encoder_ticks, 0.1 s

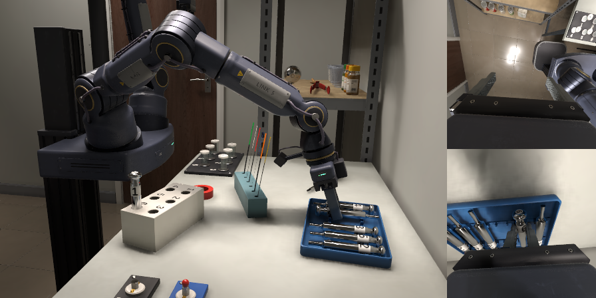R joints 27 59 22 66 -53 42 -158, 660 -360 21, 33 -5 -94, 16 99 0, 18. L joints 65 -22 6 79 -8 105 -62, 150 469 457, 0 0 -100, 0 -100 0, 110. Torso joints 564. Base. Camera 508 -1163 362, -12 96 -25, 99 13 0
2355,2714,2299,2794,1441,2529,253,18,2791,1802,2122,2946,1956,3244,1340,110,564,0,0,2048

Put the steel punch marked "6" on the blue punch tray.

2353,2714,2298,2795,1440,2528,256,33,2791,1803,2121,2946,1956,3244,1340,110,564,0,0,2048
